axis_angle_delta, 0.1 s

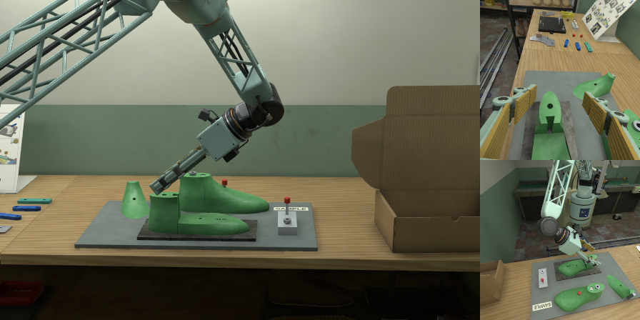R 862 -248 152, 14 77 -63, 99 -17 1, 100. Base. Camera -767 -541 662, 96 6 -27, 6 -100 -1

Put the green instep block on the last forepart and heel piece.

position: 1.8 1.8 0.6; rotation: -0.07 -0.01 -1.00 9.5
base: 0.0 0.0 0.0
